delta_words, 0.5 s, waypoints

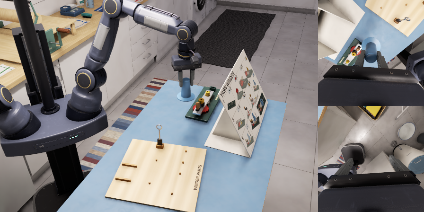R -769 600 712, 0 100 0, -91 0 -41, 110. L 87 674 1139, 0 100 0, -98 0 -19, 34. Base. Camera 1768, -2 57 82, 100 4 0

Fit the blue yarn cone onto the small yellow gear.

R right 0 tipaway 0 L right 101 down 44 away 170 ccw 20 tipright 1 close 34 B500500500
